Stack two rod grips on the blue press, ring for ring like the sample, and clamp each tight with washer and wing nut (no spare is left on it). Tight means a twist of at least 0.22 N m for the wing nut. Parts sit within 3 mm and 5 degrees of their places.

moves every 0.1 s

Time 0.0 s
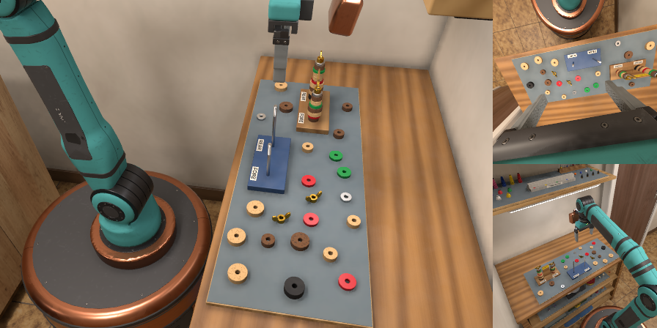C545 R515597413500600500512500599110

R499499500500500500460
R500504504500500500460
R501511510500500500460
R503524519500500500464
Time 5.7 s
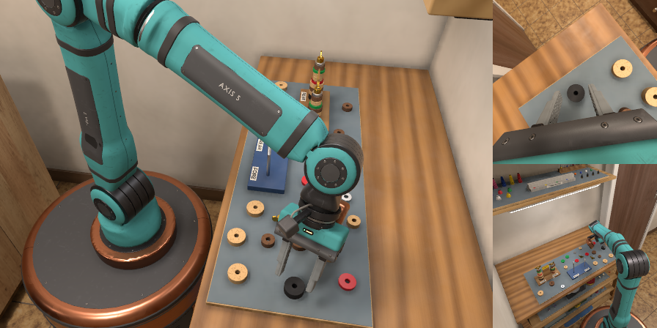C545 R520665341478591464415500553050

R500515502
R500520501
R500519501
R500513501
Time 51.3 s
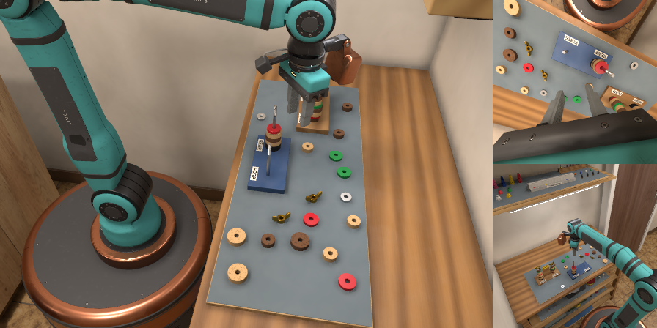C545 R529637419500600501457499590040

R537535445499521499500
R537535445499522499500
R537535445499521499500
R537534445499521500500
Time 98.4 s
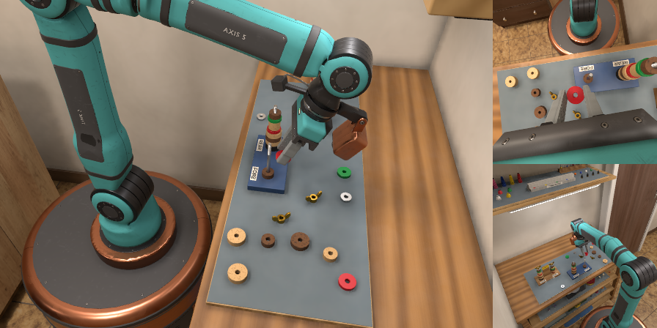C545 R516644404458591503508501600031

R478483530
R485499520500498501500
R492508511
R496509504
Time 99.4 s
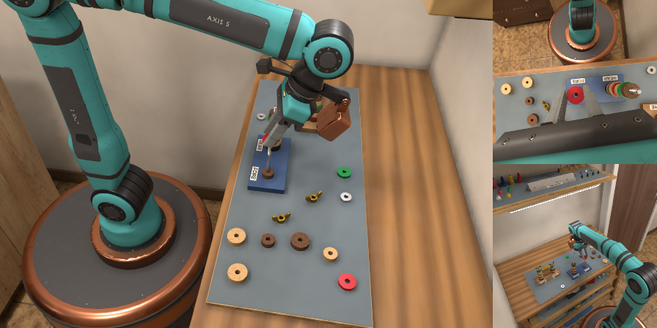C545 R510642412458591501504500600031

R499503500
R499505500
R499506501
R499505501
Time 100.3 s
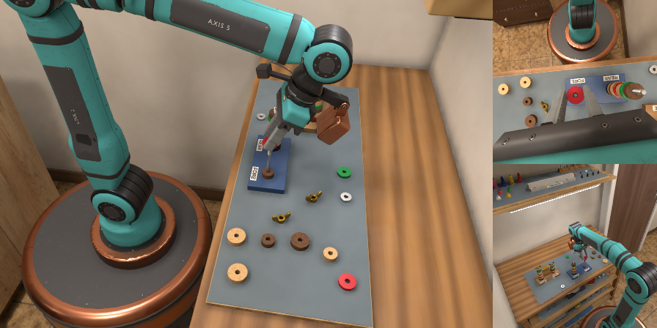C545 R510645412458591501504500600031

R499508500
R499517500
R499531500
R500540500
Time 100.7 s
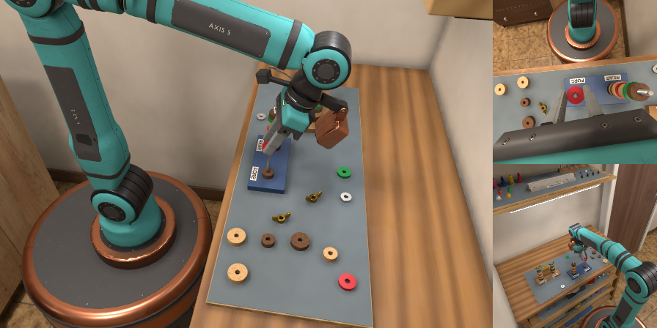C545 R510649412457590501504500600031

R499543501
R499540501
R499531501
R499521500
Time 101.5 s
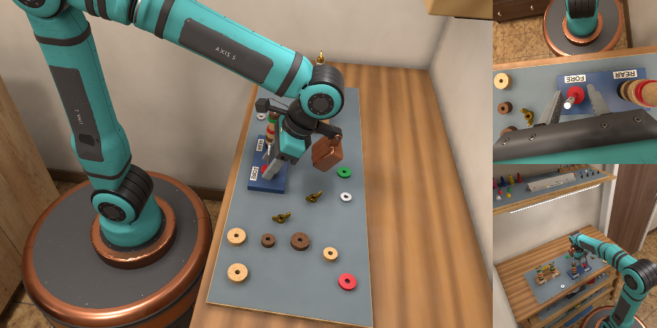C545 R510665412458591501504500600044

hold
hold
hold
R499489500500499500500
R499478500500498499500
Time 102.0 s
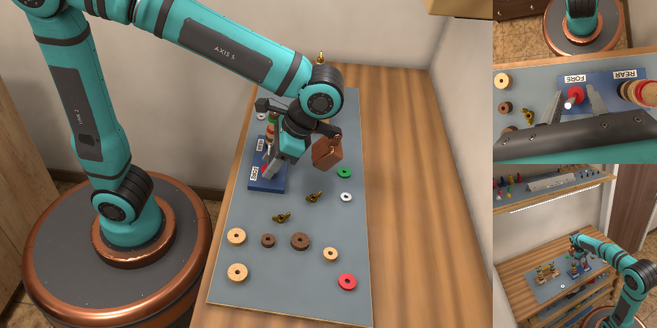C545 R510664412458591501504500600043

R499460499500496497500
R498447497500493494500
R496436492501490491500
R493434485501487489507
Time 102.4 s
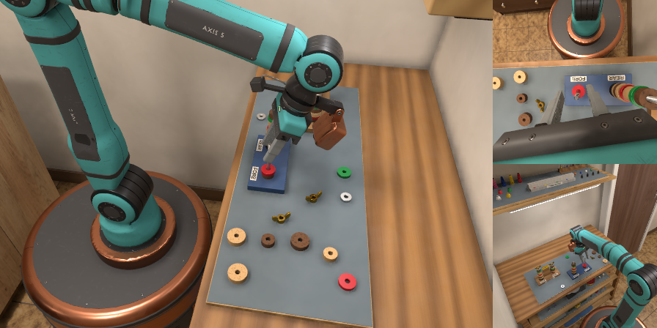C545 R510649411464593499496500600043

R487446471501485488500
R482464457501484487500
R478492447502483486500
R477516443503483486500
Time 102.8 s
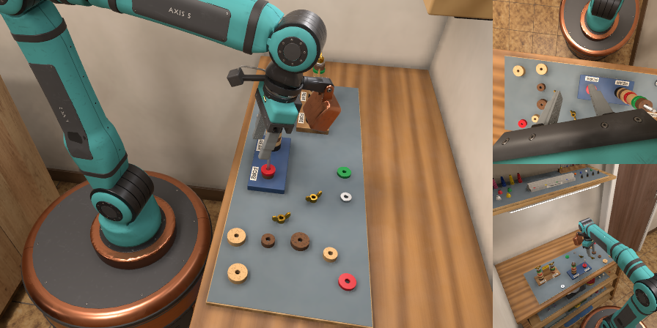C545 R505638398478597496479499598050

R477534445503483486500
R478544446503483487500
R478547448503484488500
R479547450503486489500
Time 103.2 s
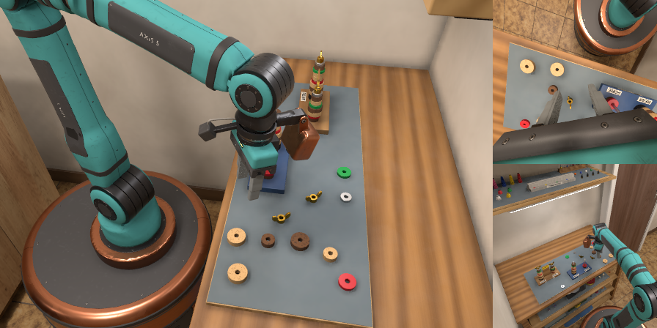C545 R499651382492600498462499593050

R481544456503488491500
R484539465502491493500
R489533477501494495500
R494525488
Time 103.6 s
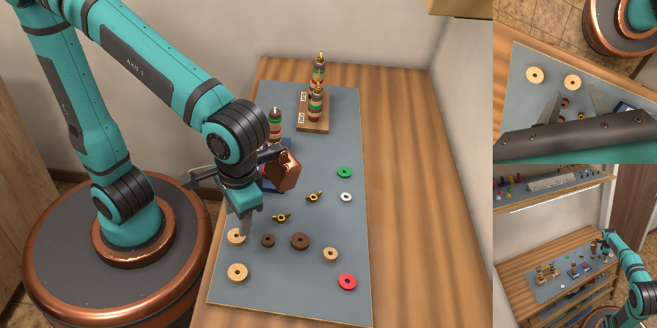C545 R494663371500600500454500589050

R497516495
hold
hold
hold
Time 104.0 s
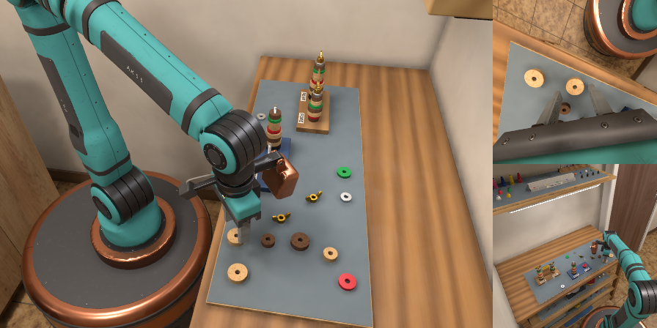C545 R494666370500600500453500588050

hold
R499508501
R499515501
R499520501
R500519500
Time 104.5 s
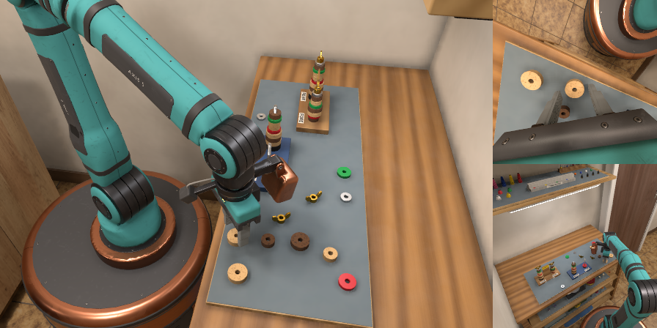C545 R494669370500600500453500588050

R499514500
R499509500
R499504501
hold
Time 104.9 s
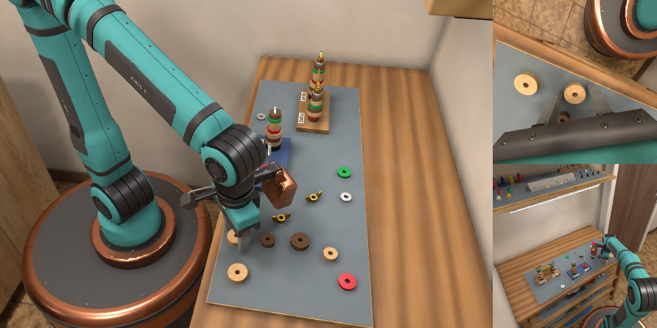C545 R494673370500600500453500588050

hold
R500499500500500500479
hold
R499499500
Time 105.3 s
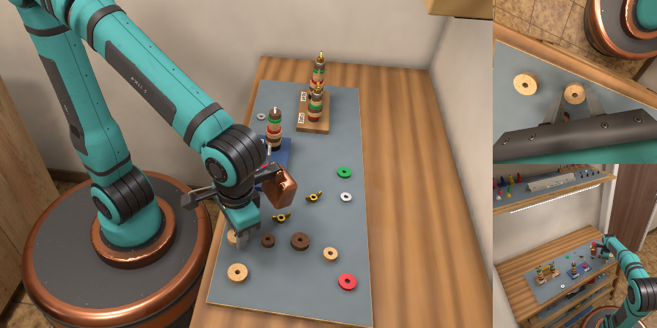C545 R494673370500600500453500588036

hold
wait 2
R500499501500500500490
hold
hold
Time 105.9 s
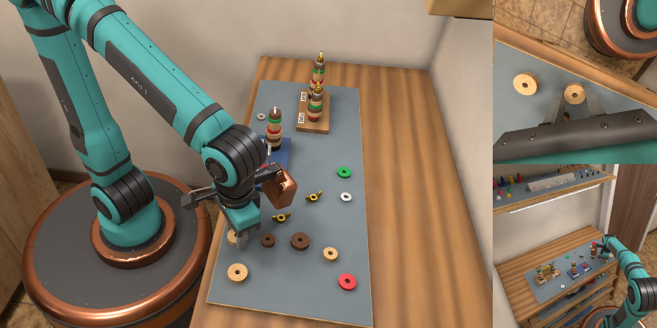C545 R494673370500600500453500588035

R499499500
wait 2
R500490504
R503479509
R509468522
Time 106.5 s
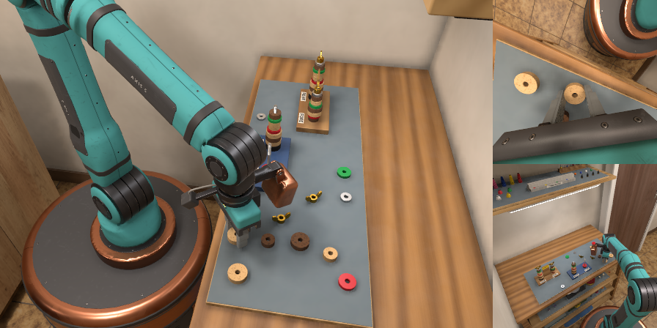C545 R494672371500600500453500588035

R515461536
R519456548
R522453555
R523452558
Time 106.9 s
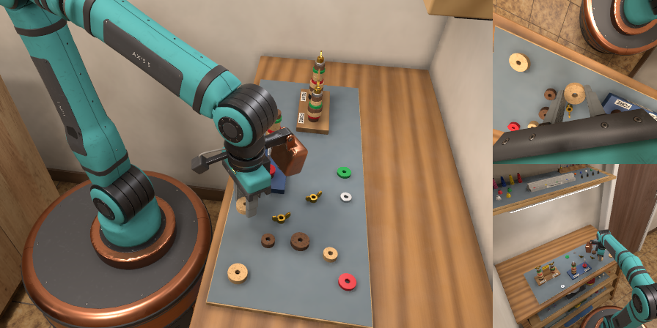C545 R500659383500600499453501588035

R524452558
R524452558
R523455556
R520466551
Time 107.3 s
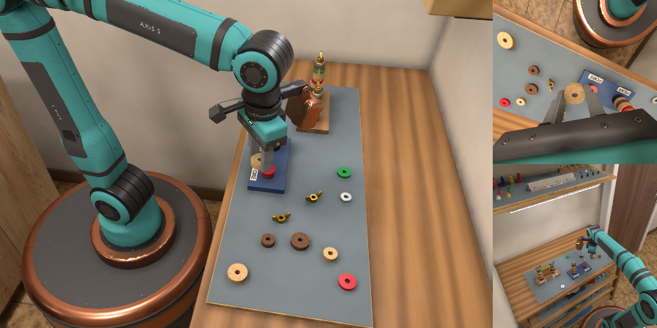C545 R507645401500600499453501588035

R517481543
R511497530
R506507517
R502509507
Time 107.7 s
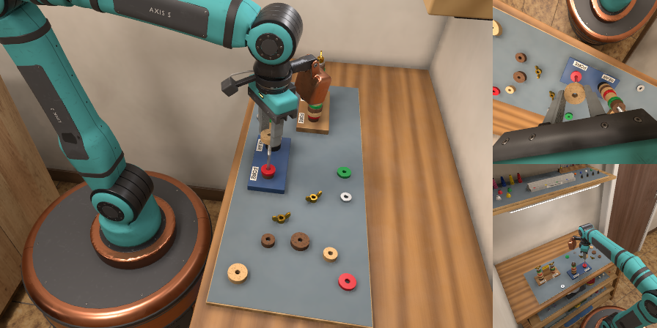C545 R512641412500600499453500588035

hold
hold
hold
R499500500
hold
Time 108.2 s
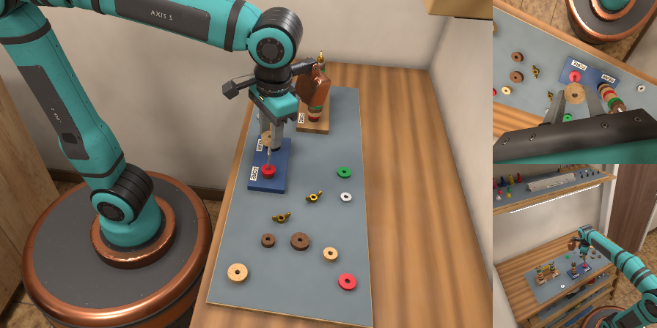C545 R512643412500600500453500588035

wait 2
R499500500
R499502500
R499504500
R500506500
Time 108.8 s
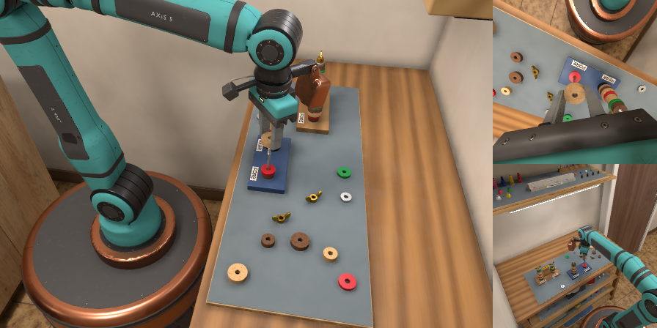C545 R512644412500600500453500588035

R500506500
R499505500
R499503500
hold
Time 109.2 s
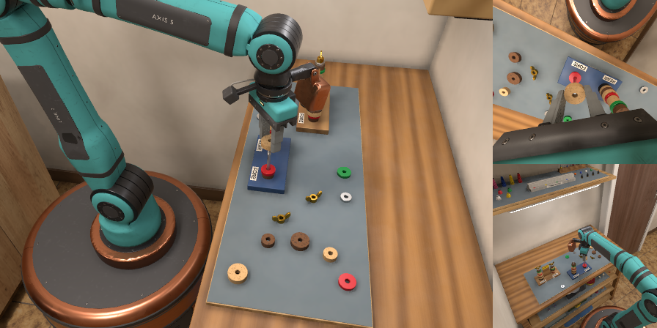C545 R512646412500600500453500588035

hold
hold
R499507500
R499516500
R499528500
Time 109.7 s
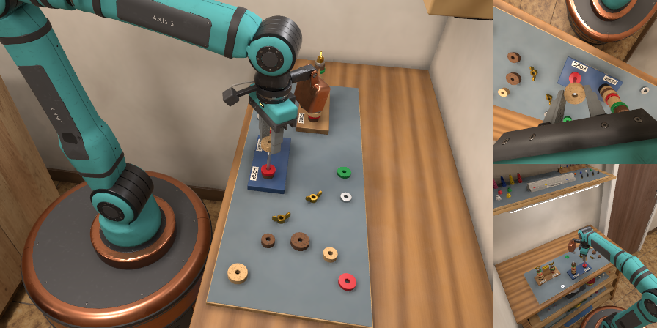C545 R512648412500600500453500588035

R499537500
R499539501
R499536501
R499527501
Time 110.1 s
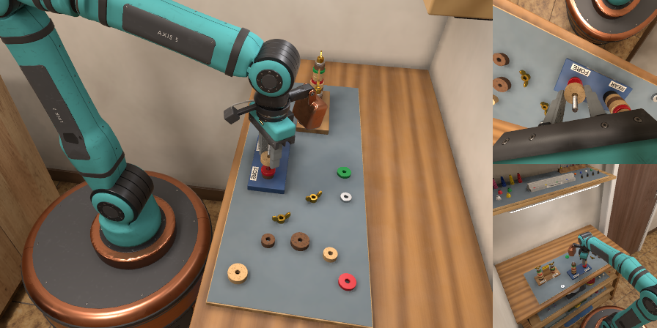C545 R512659412500600500453500588035

R499518500
R499510500
R499505500500500500514
R499502500500500500512
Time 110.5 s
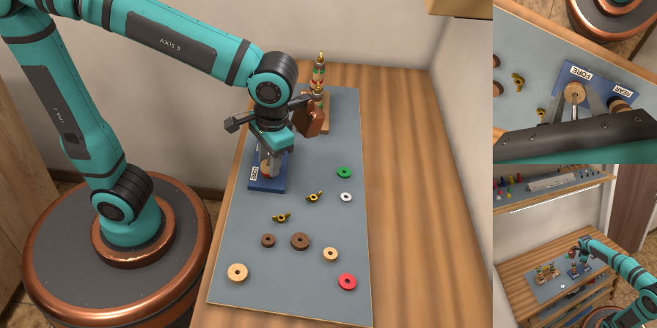C545 R512664412500600500453500588049

hold
hold
hold
hold
R499489500
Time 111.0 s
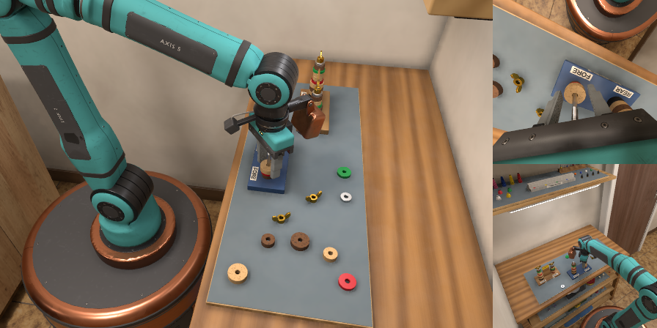C545 R512664412500600500453500588047

R499478500
R500461499
R500448496500499500500
R503439489500498500500
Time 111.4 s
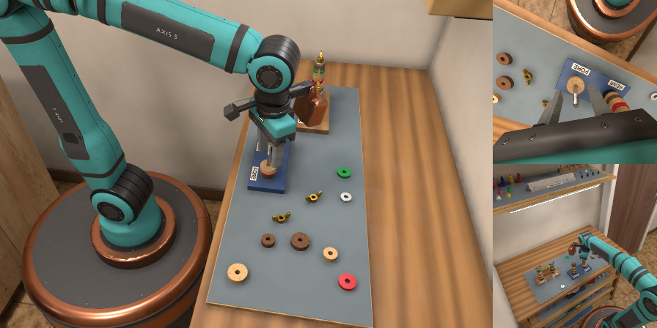C545 R512653411500600500453500588047

R506438480500498500506
R511452464500497500500
R516471451500497500496
R518497441500497500500
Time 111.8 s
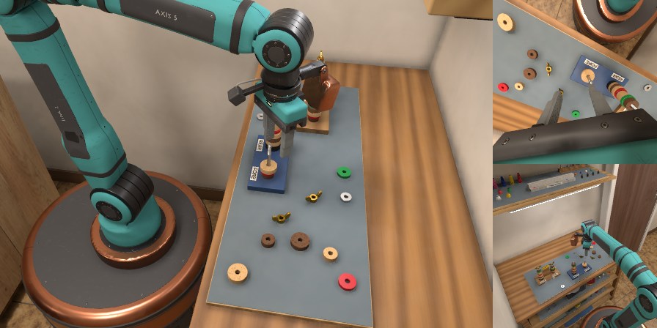C545 R516639401500600500450500587049

R519516438500497500500
R519530438
R518537440499497500500
R518541442
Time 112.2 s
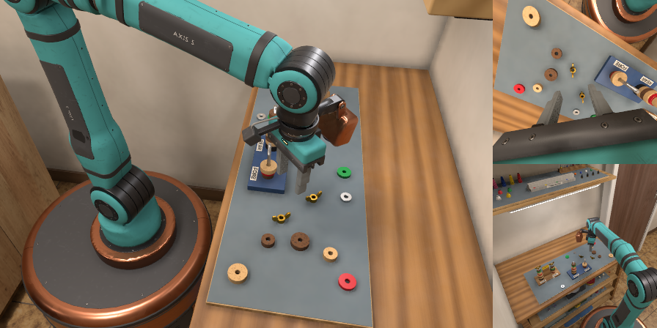C545 R522647382500600501448499585049

R516542446499497500500
R513542456
R509541469
R504535483499499500500
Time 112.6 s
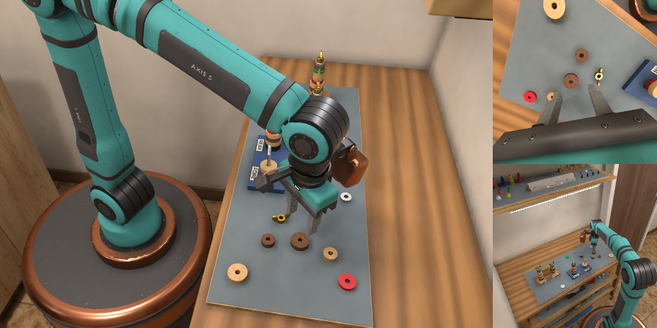C545 R526660369500600501446499584049

R501527492
R500516497
hold
hold
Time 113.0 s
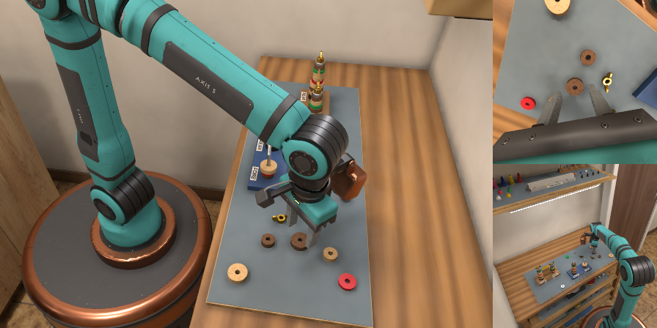C545 R526666367500600500446500584049

hold
hold
R500507501
R500515501
R499520501
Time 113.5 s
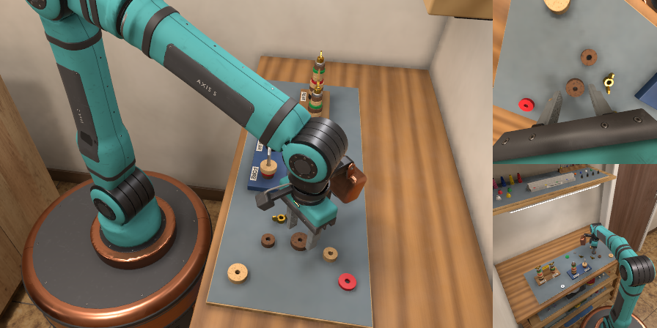C545 R526668367500600500446500584049

R499520501
R499514501
R499509501
hold
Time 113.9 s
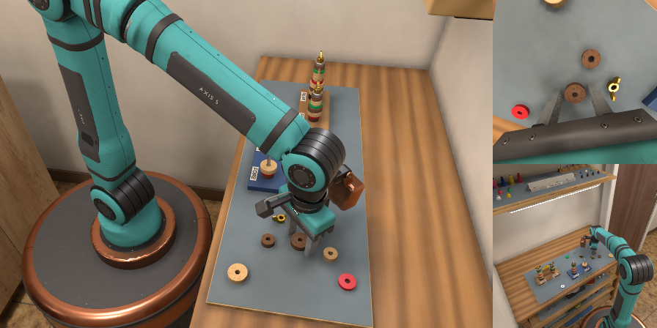C545 R526673368500600500446500584049

hold
hold
R499499501500500500479
hold
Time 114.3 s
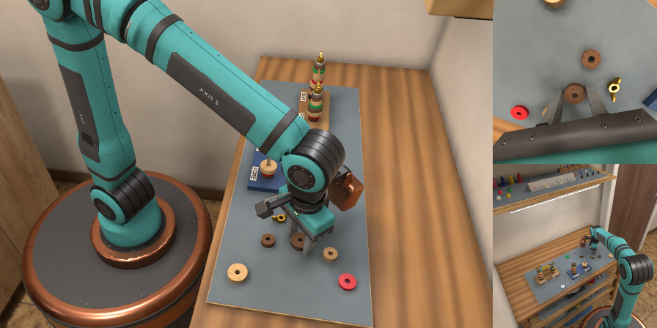C545 R526674368500600500446500584036

hold
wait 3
R499490502500500500490
R498481506
R494472518
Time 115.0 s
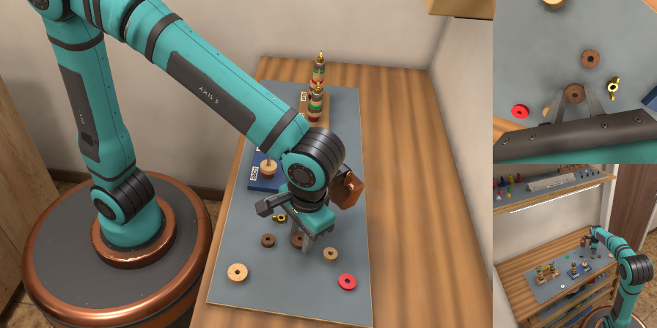C545 R526672368500600500446500584036

R489466531
R485463543
R483460550
R482458553
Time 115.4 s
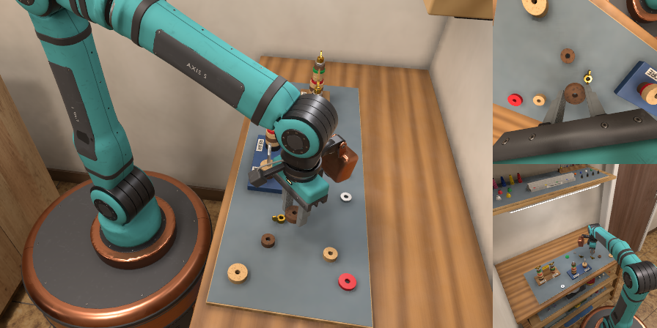C545 R523661379500600500446500584035

R482458554
R482457554
R482458554
R482458553
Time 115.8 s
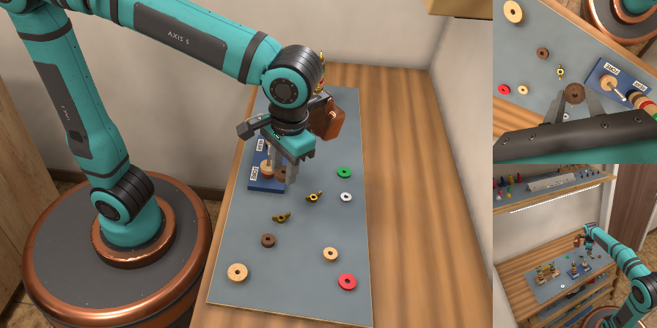C545 R517649395500600499446501584035

R482462551
R485476544
R488491535
R492505522
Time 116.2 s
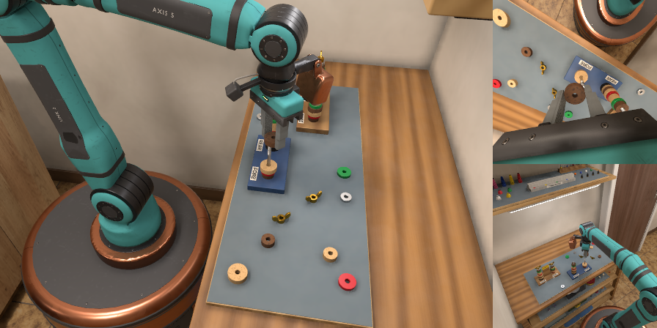C545 R513640409500600499446501584035

R495511512
R497510505
hold
hold
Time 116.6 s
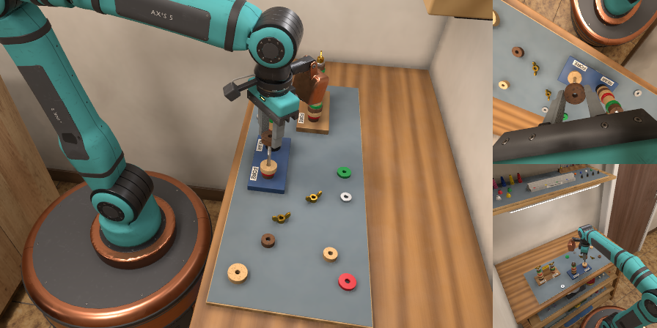C545 R512643412500600500446500584035

hold
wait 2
R500501500
R500502500
R499505500
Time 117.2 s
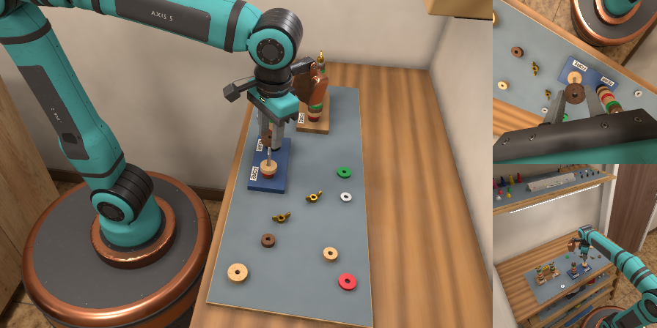C545 R512644412500600500446500584035

R499506500
R499506500
R499504500
hold
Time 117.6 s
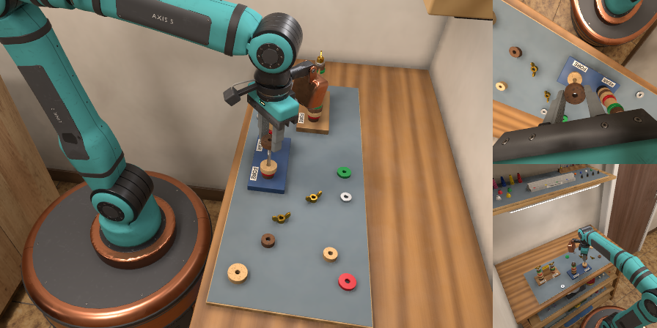C545 R512646412500600500446500584035

hold
hold
R499510500
R499521500
